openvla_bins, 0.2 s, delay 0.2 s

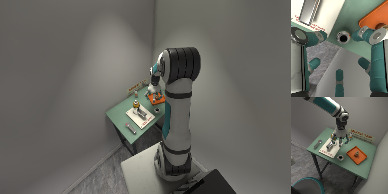R 68 0 893, -1 68 73, 96 -21 20, 83, tips 0 -49 147, 47 -16 147, 29 39 147, -29 40 147, -47 -15 146. Base. Head -26 47. Camera 887, 0 -68 -74

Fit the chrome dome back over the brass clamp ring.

137 151 154 128 110 106 134 128 128 128 128 128 128 128 128 128 128 128 128 128 128 128 128 128 128 128 128
